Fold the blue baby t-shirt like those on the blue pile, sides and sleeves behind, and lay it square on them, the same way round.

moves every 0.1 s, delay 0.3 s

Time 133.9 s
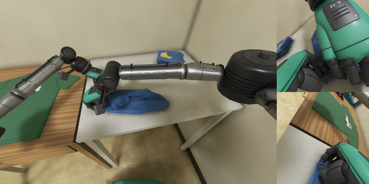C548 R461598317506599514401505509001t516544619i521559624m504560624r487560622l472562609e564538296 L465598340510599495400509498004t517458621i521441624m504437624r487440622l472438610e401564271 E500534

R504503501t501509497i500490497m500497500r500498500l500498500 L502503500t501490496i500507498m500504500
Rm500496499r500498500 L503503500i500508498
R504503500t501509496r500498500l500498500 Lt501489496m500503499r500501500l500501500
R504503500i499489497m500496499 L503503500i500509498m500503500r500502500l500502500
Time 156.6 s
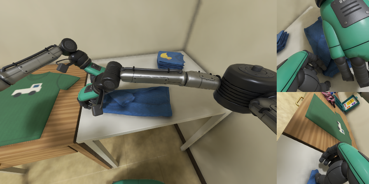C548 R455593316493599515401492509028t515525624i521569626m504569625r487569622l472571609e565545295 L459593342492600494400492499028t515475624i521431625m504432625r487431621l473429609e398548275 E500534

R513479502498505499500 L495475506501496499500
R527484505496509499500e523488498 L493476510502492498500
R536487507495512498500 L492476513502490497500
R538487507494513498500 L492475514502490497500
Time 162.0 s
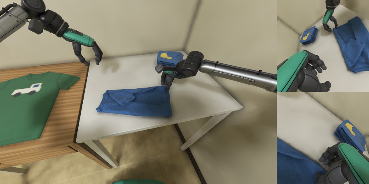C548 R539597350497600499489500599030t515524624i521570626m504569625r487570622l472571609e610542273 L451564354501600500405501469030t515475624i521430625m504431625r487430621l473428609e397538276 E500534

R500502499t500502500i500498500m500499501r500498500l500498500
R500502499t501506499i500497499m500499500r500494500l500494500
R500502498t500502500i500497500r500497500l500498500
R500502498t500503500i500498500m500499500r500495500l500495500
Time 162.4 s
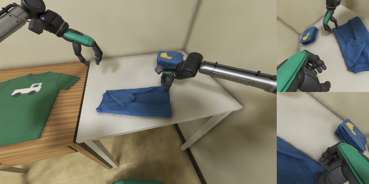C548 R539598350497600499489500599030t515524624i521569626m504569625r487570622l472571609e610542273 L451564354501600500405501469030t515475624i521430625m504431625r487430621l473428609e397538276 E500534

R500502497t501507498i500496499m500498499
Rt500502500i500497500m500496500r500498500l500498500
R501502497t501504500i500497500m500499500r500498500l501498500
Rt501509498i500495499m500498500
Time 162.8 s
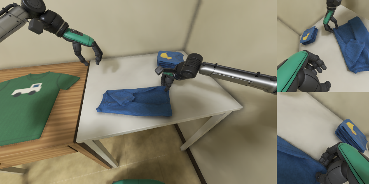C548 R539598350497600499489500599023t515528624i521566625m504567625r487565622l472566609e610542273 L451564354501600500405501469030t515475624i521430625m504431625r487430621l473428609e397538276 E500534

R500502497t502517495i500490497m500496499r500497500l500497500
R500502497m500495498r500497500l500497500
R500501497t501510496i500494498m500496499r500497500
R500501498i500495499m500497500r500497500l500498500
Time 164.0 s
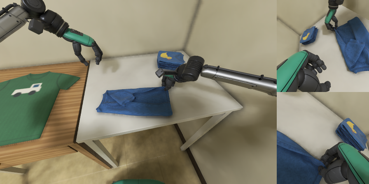C548 R539598347496600500489500599000t516544621i521557625m504557624r487556622l472557609e612542272 L451564354501600500405501469030t515475624i521430625m504431625r487430621l473428609e397538276 E500534

hold
R500498498501500500500i499490497m500498499
R499496495502499501500
R499493495503499502500
R499491495504500502500t501511496r500499500l500499500
R500490495504500501500
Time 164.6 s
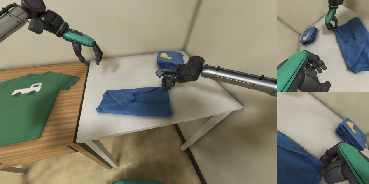C548 R539598347496600501489499599000t516544621i521557625m504557624r487554622l472556609e613542270 L451564354501600500405501469030t515475624i521430625m504431625r487430621l473428609e397538276 E500534

R500491495504500501500
R499493494506499502500i500489496m500497499
R499496492509499503500t501511495
R500497490510500503500
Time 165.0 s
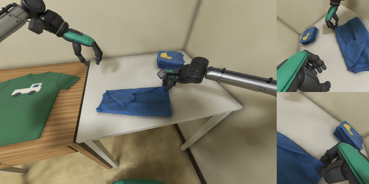C548 R539595345494600506488493599000t516544622i520557625m504557624r487553622l472555609e615542268 L451563354501600500405501469030t515475624i521430625m504431625r487430621l473428609e397538276 E500534

R500497490510500503500
R500497490510500503500
R499498490510500503500
R500499491509500502500
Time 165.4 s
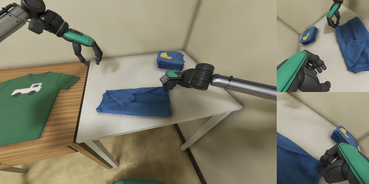C548 R538593342491598518488481597000t516544622i521557625m504556624r487553622l472555609e618543263 L451563354501600500405501469030t515475624i521430625m504431625r487430621l473428609e397538276 E500534

R500501490507500502500
R499503490506499502500
R499503490506499502500
R500503490506500501500
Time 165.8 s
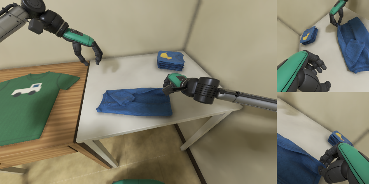C548 R538592339487594531489467594000t516544622i521557625m504556624r487553622l472555609e621545257 L451564354501600500405501469030t515475624i521430625m504431625r487430621l473428609e397538276 E500534

R499503490506500501500
R499504491504500501500
R499504491502500501500
R500504491
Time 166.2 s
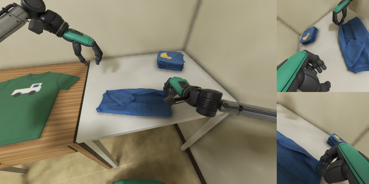C548 R538593335485591539489459591000t516544622i521557625m504556624r487553622l472555609e623547254 L451564354501600500405501469030t515475624i521430625m504431625r487430621l473428609e397538276 E500534

R500505491501500500500
R500503495
hold
hold
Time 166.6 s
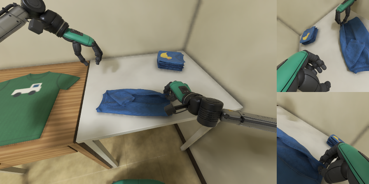C548 R537595331484589542489456589000t516544622i521557625m504556624r487553622l472555609e624548252 L451564354501600500405501469030t515475624i521430625m504431625r487430621l473428609e397538276 E500534

hold
hold
R500500500
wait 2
R501499504499500500500
R503497508497500499500
R503495510497501499500
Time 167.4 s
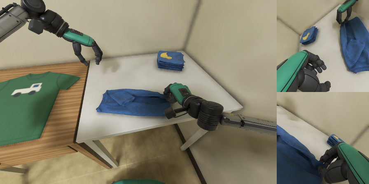C548 R537595330484589543489455589000t516544622i521557625m504556624r487553622l472555609e624548251 L451564354501600500405501469030t515475624i521430625m504431625r487430621l473428609e397538276 E500534

R503494509497501499500e498493507
R503495509496500498500
R503495509496500498500
R503498504
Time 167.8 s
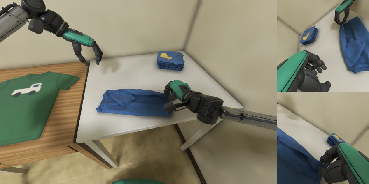C548 R538594334486591539489459591000t516544622i521557625m504556624r487553622l472555609e623546253 L451563354501600500405501469030t515475624i521430625m504431625r487430621l473428609e397538276 E500534

R503502499
R502504496
R501504496
hold
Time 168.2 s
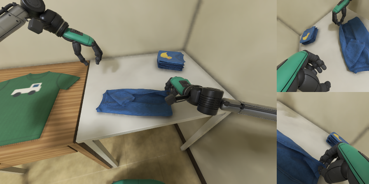C548 R540593336487592536489463592000t516544622i521557625m504556624r487553622l472555609e623545254 L451563354501600500405501469030t515475624i521430625m504431625r487430621l473428609e397538276 E500534

R501501499
hold
hold
hold
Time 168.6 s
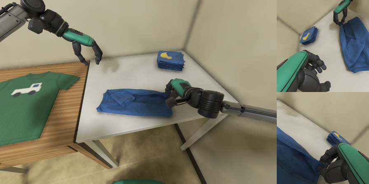C548 R540595335487592536489463592000t516544622i521557625m504556624r487553622l472555609e623545254 L451563354501600500405501469030t515475624i521430625m504431625r487430621l473428609e397538276 E500534

R499499500495501499500
R499498499490502498500t500506498i499493498m500499500r500502500l500502500
R499497499488503497500t499496501i500500499m500504501r500507500l500507500
R499498499487503497500t499488502i500505500m500507501r500508499l500508500
R499498498487503497500t499486503i500506500m500507501r500508500l500507500
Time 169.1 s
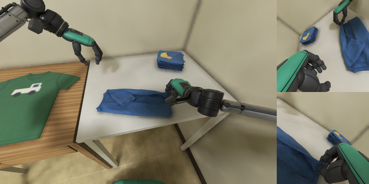C548 R540595334489595530490469595000t516544622i521557625m504556624r487553622l472555609e622544255 L451563354501600500405501469030t515475624i521430625m504431625r487430621l473428609e396538276 E500534

R499498499487503497500t499491502i500504501m500502501r500504500
R499498499486503497500t500492501i500506500m500505500r500507500l500507500
R499499500485502497500i500505500
R499500500484502497500m500504500
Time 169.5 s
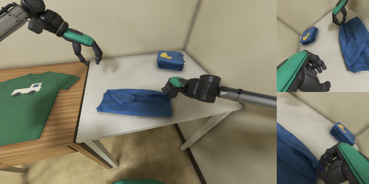C548 R540594333494599510494490599017t515531624i521563625m504563625r487563622l472564609e620543261 L451563354501600500405501469030t515475624i521430625m504431625r487430621l473428609e396538276 E500534

R499500501484502497500
R499500501484502497500e486493518
R499500500485502497500
R499501499491501498500
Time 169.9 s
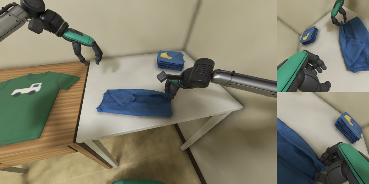C548 R540594332497599490496510599025t515527624i521567625m504567625r487568621l472570609e615541268 L451563354501600500405501469030t515475624i521430625m504431625r487430621l473428609e397538276 E500534

R499503498
R499504498
R499504498500500500500
R499503499
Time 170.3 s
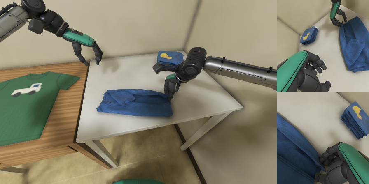C548 R539595332500597476498524597025t515527624i521567625m504567625r487568621l472570609e612540272 L451564354501600500405501469030t515475624i521430625m504431625r487430621l473428609e397538276 E500534

R500500499t500498500i500502500m500502500r500502500l500502500
R500493499502497500500t500495500i500506500m500505500r500505500l500505500
R500486500504494500500t500495500i500507500
R500481500505493500500
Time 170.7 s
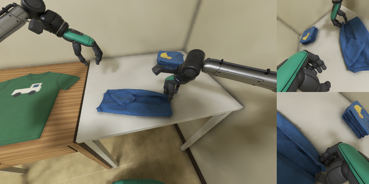C548 R539596331500597476498524597026t515526624i521567625m504568625r487568621l472570609e611541272 L451564354501600500405501469030t515475624i521430625m504431625r487430621l473428609e397538276 E500534

R500481500505493500500i500501500
R500488500i500499500
hold
Ri500499500
